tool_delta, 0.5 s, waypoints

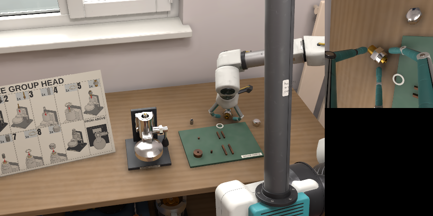R 242 900 1127, 15 85 50, -24 52 -82, 59, tips 0 -39 199, 30 17 200, -30 18 200. Base. Camera 928, -1 61 79, 100 2 0

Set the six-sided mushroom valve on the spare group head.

R499502502537500500497t500504500i500500500m500500500 B500500500
